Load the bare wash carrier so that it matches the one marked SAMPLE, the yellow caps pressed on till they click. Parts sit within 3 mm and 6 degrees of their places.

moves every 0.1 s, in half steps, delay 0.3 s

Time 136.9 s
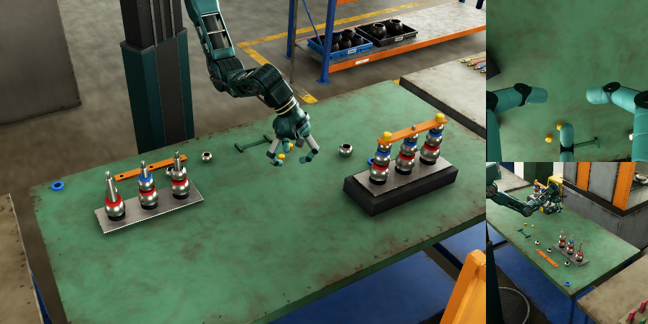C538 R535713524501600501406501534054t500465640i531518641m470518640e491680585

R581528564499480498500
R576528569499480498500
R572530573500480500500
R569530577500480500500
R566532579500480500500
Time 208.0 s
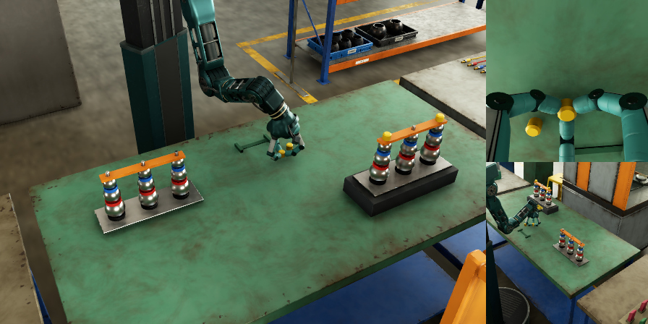C538 R531742567500600500401500516016t500483635i515508635m486508635e477706621

R443438437501522502500
R438444437500522500500
R433450440500522500500
R429454442501524502500
R424456445501524502500
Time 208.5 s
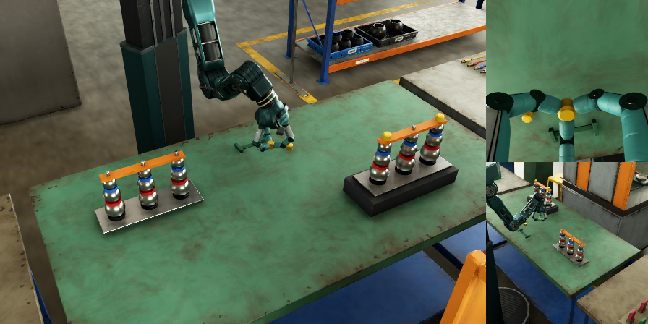C538 R520724553501600500405501531016t500483635i515508635m486508635e479702610

R420458447499524503500
R418460450498524501500
R414464457500524500500
R412466460500522500500
R409466464499522503500
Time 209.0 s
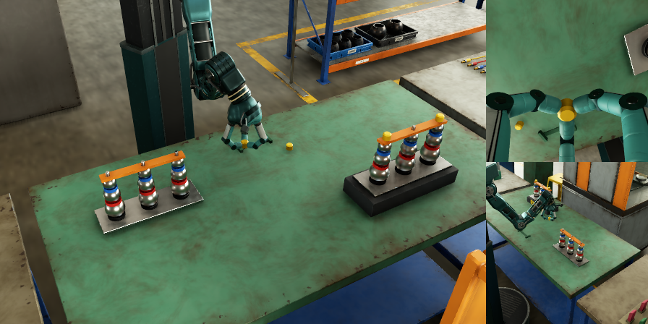C538 R500712537500600501414500551016t500483635i515508635m486508635e473696597

R406468468499524503500
R405472473500524500500
R403478478500524500500
R407484481501522502500t500505497i490493492m509494493
R428498488499516503500
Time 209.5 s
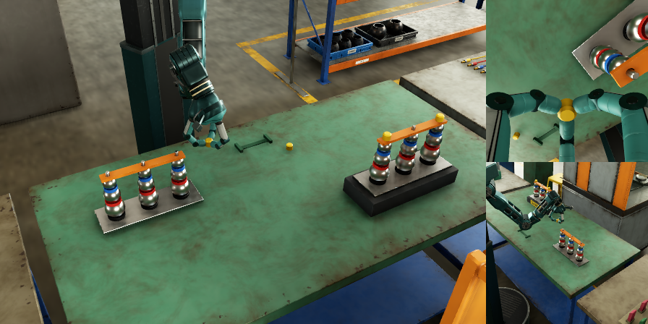C538 R475703527501600500428500569016t500483635i515508635m486508635e463690588

R452510494498512501500
R477510499
hold
hold
R500510500
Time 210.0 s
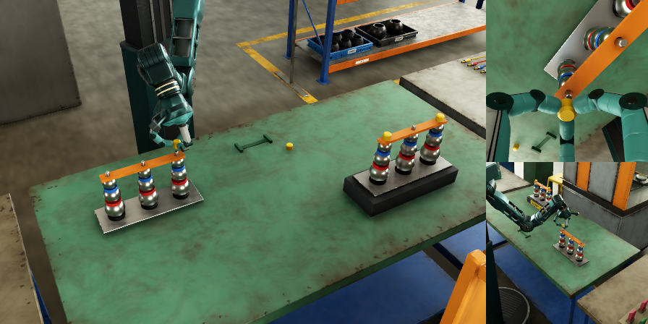C538 R456702523501600500440500580016t500483635i515508635m486508635e453688586

R500522500501500502500
R500522500i490493492m509493493
R500516500i490493492m509493493
R500514500i490493492m509493493
R500514500i490493492m509493493
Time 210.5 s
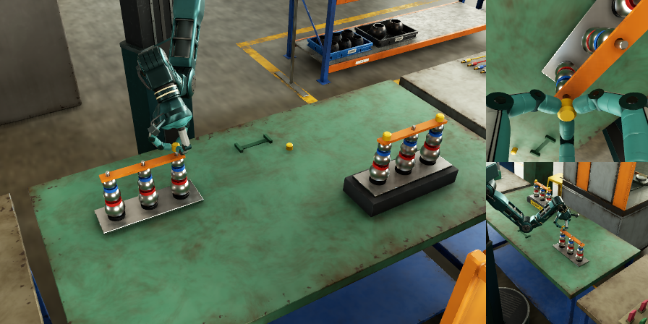C538 R455705523500600500440500580016t500483635i515508635m486508635e453689587

R500512500i490493492m509493493
R500512500i490493492m509493493
R500514500i490493492m509493493
R500518500t500505498i490493493m509493494
R500518500i490493493m509493494
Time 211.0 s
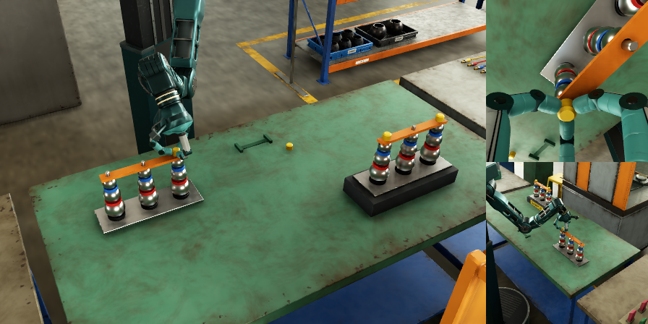C538 R455708523500600500440500580017t500483635i515508635m486508635e453690589

Ri491493494m509493494
Ri491493494m509493494
Ri491493494m509493494
R500514500i491493494m509493494
R500510500i491493495m509493495
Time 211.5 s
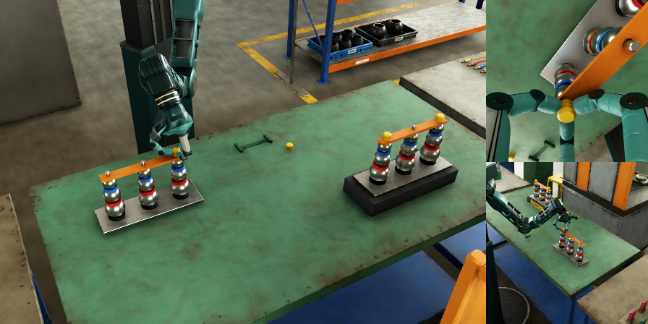C538 R455709523500600499440500580017t500483635i515508634m485508634e453690589

R500506500i491493495m509493495
R500500500i491493494m509493494
R500492500i491492494m509493494
R500492500t500506497i491492494m509493494
Ri491492493m509493493
Ri491492492m509493493
Ri491492492m509493493
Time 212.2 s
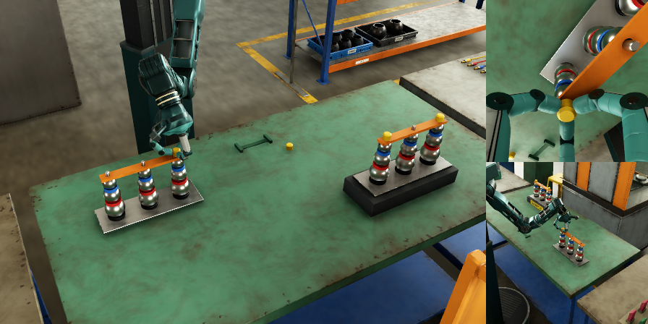C538 R455708523500600501440499580017t500483635i515508635m486508634e453690589

Rt500504497i493494494m507494495
R500498500t500501499i497498498m503498498
R500500500t500499500i501500500m499500500
R500502500t500499500i501501500
Rt500498500i502501500m499501500
Rt500498500i502501500m498501500
Rt500494500i505503500m495503500
Rm494503500
Ri504502501m496502501
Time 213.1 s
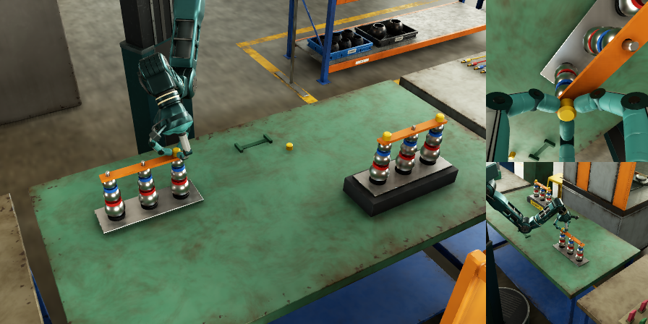C538 R455708523500600500440500580020t500481636i516509635m484509635e453690589

hold
R501486502t500498501i502501501m498501501
R501462502
R514448502500498500500
R535452502500492500500
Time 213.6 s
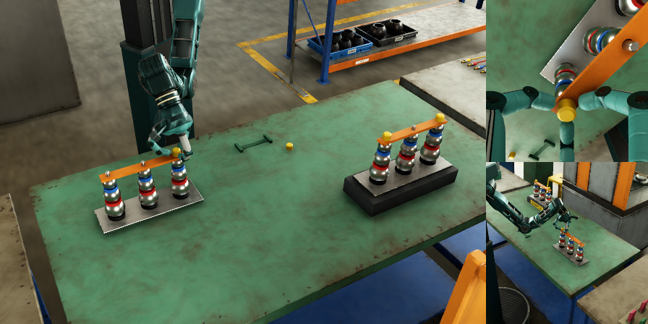C538 R455708523500600500440500580032t500476636i521512636m478512636e453690589

R563472508500488500500
R588492513499484498500
R601510520501482497500
R601520524502480499500
R598526528500480500500
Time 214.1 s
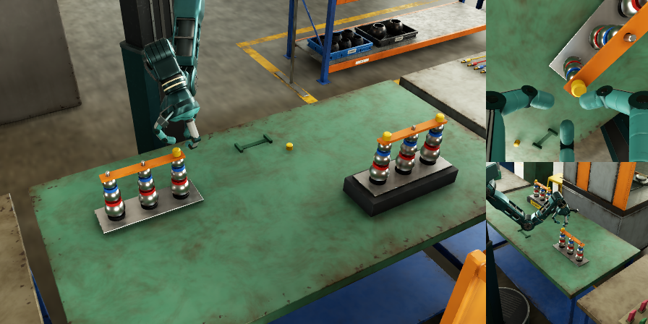C538 R463698524500600500436500577035t500474637i522513636m477513636e456687584

R594530532499480498500
R592532538501480497500
R590532543502480499500
R588534547500480500500
R583536551499480498500
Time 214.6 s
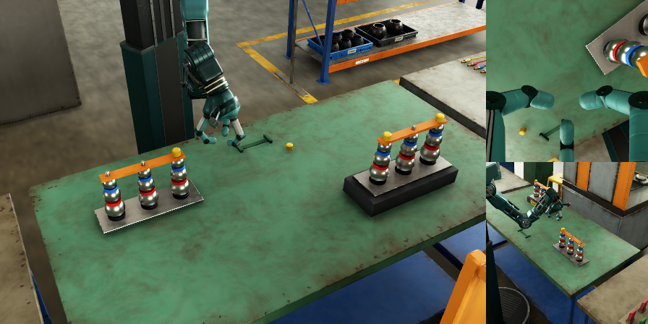C538 R489703531500600500423500564035t500474637i522513636m477513636e469691590

R579538556501480497500
R576538560502480499500
R572540564500480500500
R568542570499480498500
R563542573499480498500
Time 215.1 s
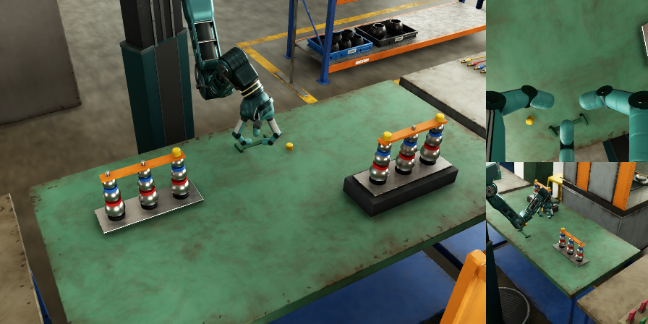C538 R512713545501600501412500548035t500474637i522513636m477513636e478697601

R558540576500480500500
R552542579500478500500
R547544582500478500500
R537540575500482500500
R525532557500486500500
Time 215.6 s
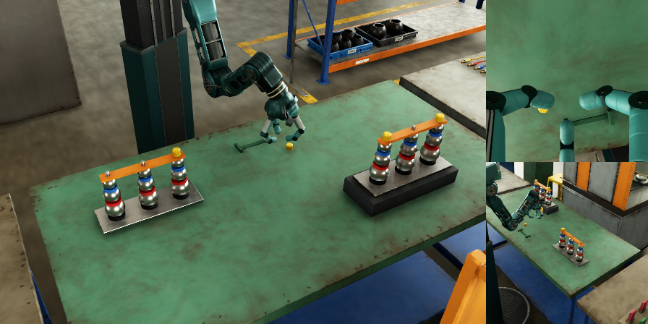C538 R530724564500600500405500530035t500474637i522513636m477513636e482703615

R514522536500490500500
R506510515
hold
hold
R500520500
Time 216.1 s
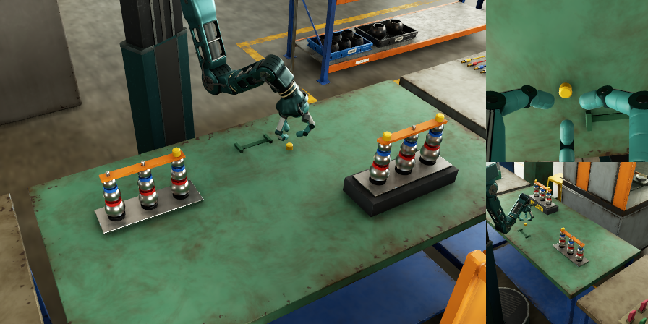C538 R539734581499600500401499515035t500474637i522513636m477513636e480706625

R500540500501500497500
R498546501
R500542500
R500534500
R500526500t500504500i498499500m502499500
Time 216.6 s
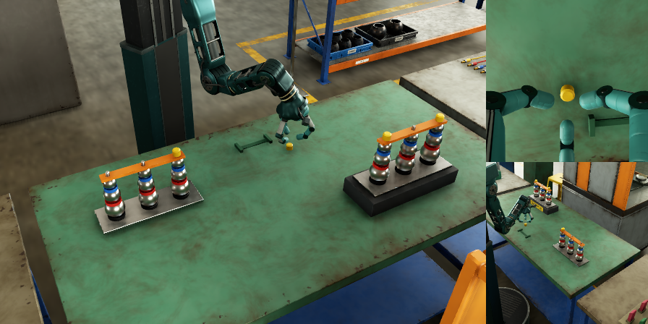C538 R539738582500600500401500515035t500474637i522513636m477513636e478707627

R500514500t500510500i493496500m507496500
R500506500t500513500i490494500m510494500
Ri490494500m510494500
Rt500500498i496498498m503498498
Rt500502495i493496493m507496493
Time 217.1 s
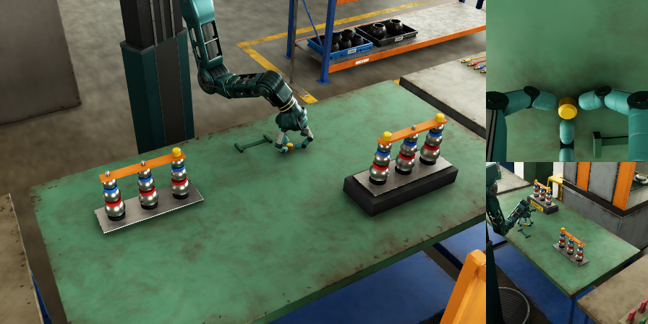C538 R539746582500600500401500515029t500478637i520512637m479512637e476708629

Rt500506493i489493489m511493489
Rt500507495i489494491m511493491
Rt500506497m510494494
R500496500
R500482500
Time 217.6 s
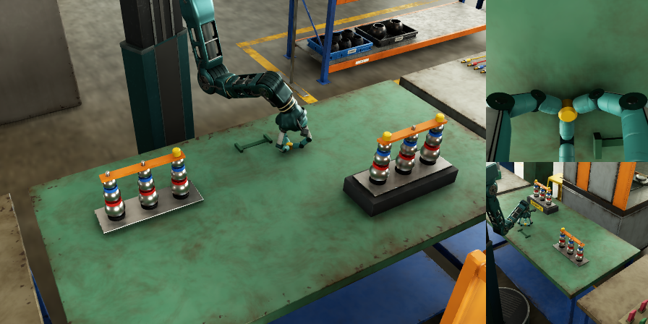C538 R539746582501600500401501515016t500484634i515508635m485509635e476708629

R500464496500502500500m510494493
R495444482500506500500
R488430464501510502500
R478430440501516502500
R470438421500520500500
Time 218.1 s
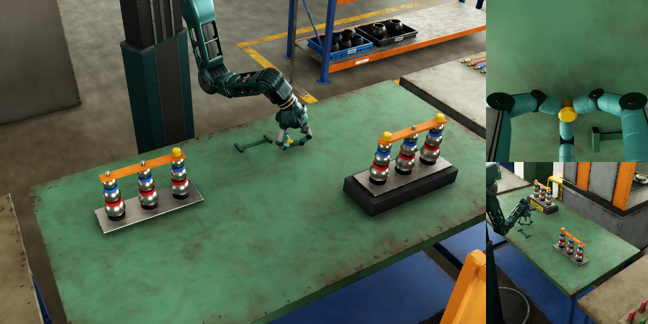C538 R539743582501600500401501515016t500485635i515508635m485509635e477707628

R461448412498522501500
R455456409499524503500
R448462410501526502500
R442466411500524500500
R438470415498524501500
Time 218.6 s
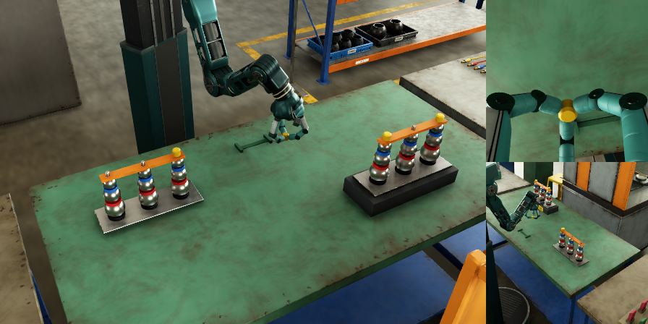C538 R532726565501600500405501530016t500485635i515508635m485509635e482703615

R434472417498524501500
R429472420498524501500
R424474423498524501500
R420476429500524500500
R417476432500522500500
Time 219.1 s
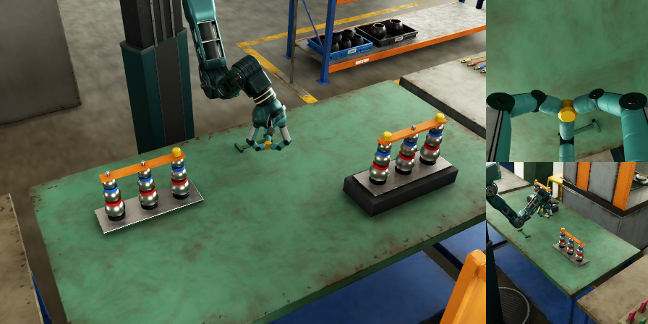C538 R517717540500600500414500552016t500485635i515508635m485509635e480696600

R413478437498522501500
R409478442498522501500
R404478446498522501500
R402480450498522501500i490493492m510493493
R401482457500522500500
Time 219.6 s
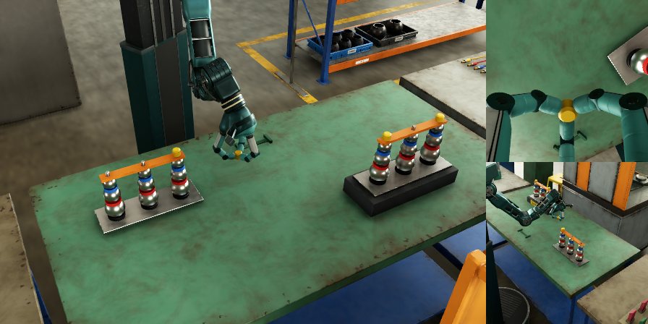C538 R495710521500600500428500569016t500485635i515508635m485509635e472688587

R399482462500522500500
R397482466498522501500t500505498i490493492m510493493
R395482471498522501500i490493492m510493493
R393484477500520500500i490493492m510493493
R391486482500520500500t500505497i490493492m510493493
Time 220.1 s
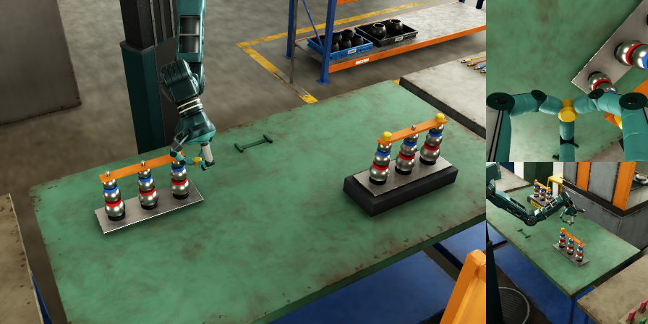C538 R468705507501600500443500582016t500485635i515508635m485509635e460681579

R392488487498522501500i490492492m510493493
R391490494499522503500i490492492m510493493
R391492498501520502500i490492491m510493492
R395496503500518500500i490492491m510493492
R415504506498516501500i490492491m510492492
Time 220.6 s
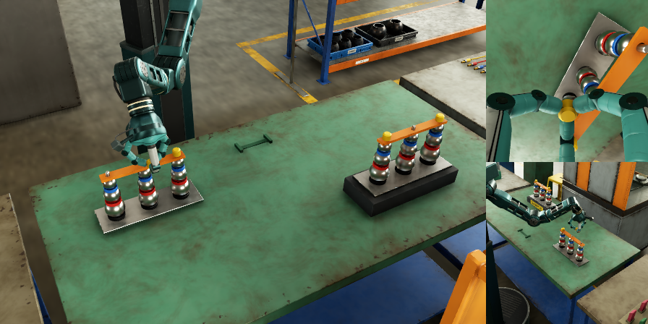C538 R439701501501600500461500592016t500485635i515508635m485509635e446673574

R440512506498512501500i490492492m510492493
R471510504i490492492m510492493
R492504502i490492492m510492493
Ri490492491m510492492
Ri490492491m510492492
